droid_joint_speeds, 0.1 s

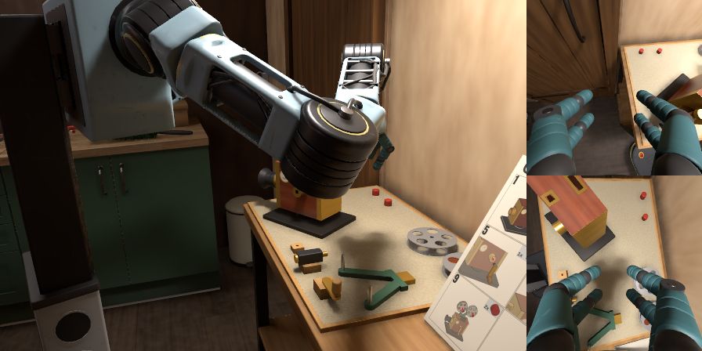R joints 28 55 -30 120 65 -83 68, 467 -206 201, 29 29 -91, 89 -43 15, 34, tips 19 -25 131, 19 25 131, -19 25 131, -19 -25 130. L joints 11 42 -12 121 44 -75 96, 521 221 209, 58 -28 -76, -42 -91 1, 57, tips 19 37 131, 19 -37 131, -19 -37 131, -19 37 131. Torso joints 825. Base. Camera -142 -835 456, 49 82 -31, 85 -52 -5

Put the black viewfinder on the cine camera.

[0.01, 0.02, -0.16, -0.06, 0.17, -0.09, -0.76, 0.68, 0.000, 0.000, 0.000, 0.000, 0.000, 0.000, 0.000, 0.000, 0.000, 0.000, 0.000, 0.000, 0.00, 0.00, 0.00, 0.00, 0.00, 0.00, 0.00, 0.48, 0.000, 0.000, 0.000, 0.000, 0.000, 0.000, 0.000, 0.000, 0.000, 0.000, 0.000, 0.000, 0.000, 0.000, 0.000, 0.00]
